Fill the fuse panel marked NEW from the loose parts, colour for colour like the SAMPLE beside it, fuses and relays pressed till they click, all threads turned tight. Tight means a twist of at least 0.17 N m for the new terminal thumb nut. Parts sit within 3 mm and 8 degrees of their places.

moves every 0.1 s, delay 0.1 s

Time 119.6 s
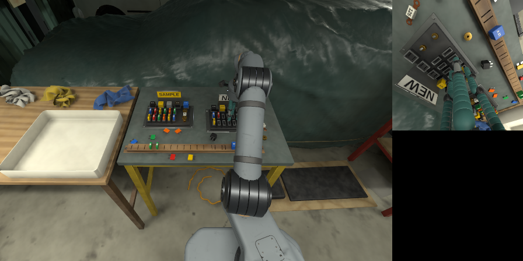C549 R548663422500600507514507401034e540574359 E500549

R487507531503472499500
R493507520503483499500
R497504510502493500500
R499501503501498500500
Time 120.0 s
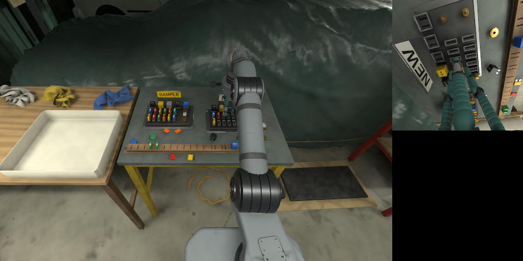C549 R543666433500600510548508413034e540587367 E500549

hold
hold
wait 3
R500501500
R501503499
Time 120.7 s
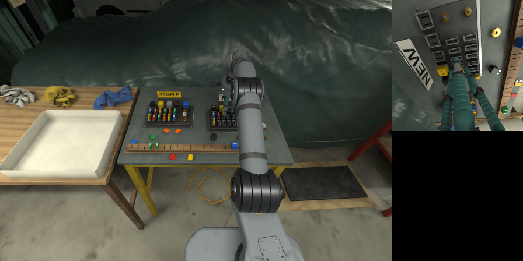C549 R543666433500599510549509413034e540588367 E500549

R501504499501500500500
R501504500
R499503501
R499504501
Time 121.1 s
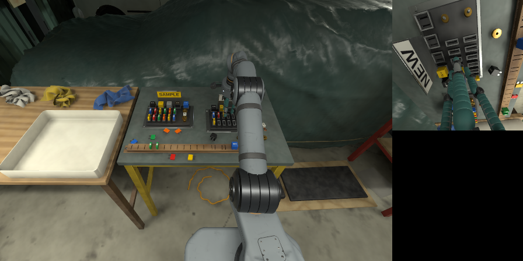C549 R544667433500599511549510413034e540587367 E500549

R500504501
R501502500
R501501500
R499501500
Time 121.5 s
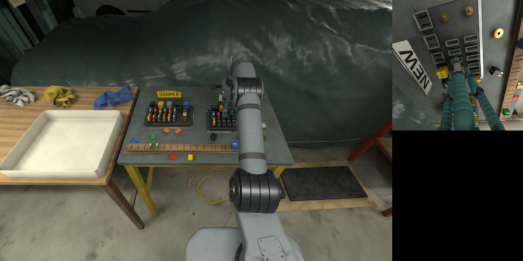C549 R543668433500599511549510413034e540588367 E500549

R499502500
R500503501
R501505501
R500506501
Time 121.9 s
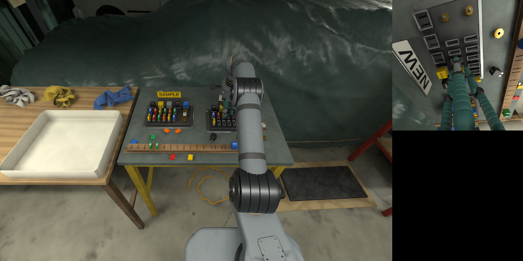C549 R543669434500599511549510413034e540588367 E500549

R500507501
R500508501
R500510501
R500512502
